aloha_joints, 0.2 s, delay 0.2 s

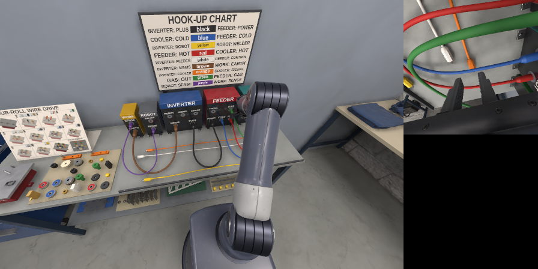R joints 17 51 68 -28 55 84, 585 -254 108, 3 -41 -91, 100 7 0, 29. Torso joints 574. Base. Head -8 48. Camera 20 142 718, 66 -9 -74, -14 -99 0
[0.302, 0.888, 1.193, -0.493, 0.957, 1.463, 0.26, 0.574, 0.000, 0.000, 0.000, -0.140, 0.837]

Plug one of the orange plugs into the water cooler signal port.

[0.338, 1.004, 1.178, -0.531, 0.853, 1.493, 0.26, 0.574, 0.000, 0.000, 0.000, -0.140, 0.837]
